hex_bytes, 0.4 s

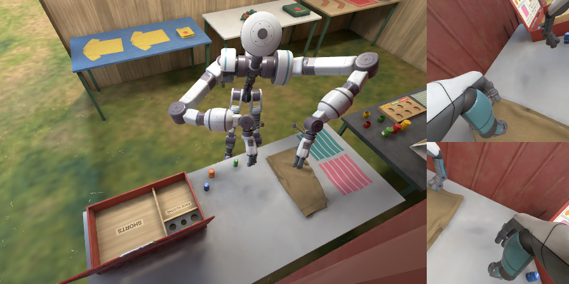R 235 1168 790, 0 100 0, 10 0 -99, 51, tips 22 23 153, 30 93 155, 6 94 154. L 527 1167 772, 1 100 1, 30 -1 96, 49, tips 21 -23 153, 30 -94 155, 6 -93 155. Base. Camera 1369, 0 78 62, 100 0 0

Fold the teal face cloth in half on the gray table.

80080080080080080093880080080080080080080080080080080080080080080095A800800800800800800800800800659A9F975
